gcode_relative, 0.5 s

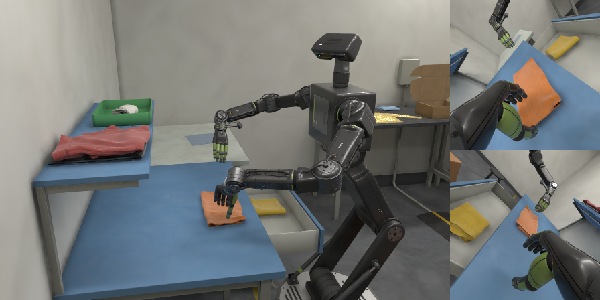R 478 -307 914, 15 16 -98, 2 99 17, 67, tips 15 6 124, 21 88 125, 4 88 125, -13 88 122, -27 89 109. L 528 188 886, 16 -14 -98, 2 99 -14, 62, tips 15 -8 124, 21 -85 125, 4 -86 125, -13 -86 122, -28 -88 110. Base. Camera 725 1529 1574, -13 -94 -31, -99 15 -1

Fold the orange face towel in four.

T1 G91 G1 X0.0 Y0.0 Z0.0 A0.0 B0.0 C0.0 S67.1
T2 G91 G1 X-3.2 Y-6.8 Z-28.2 A1.2 B-0.2 C-0.1 S59.5
T2 M100 (thumb) -0.1 -2.3 0.0
T2 M100 (index) 0.0 1.2 0.0
T2 M100 (middle) 0.0 1.7 0.0
T2 M100 (ring) 1.0 1.2 0.0
T2 M100 (little) -0.1 0.0 -1.0
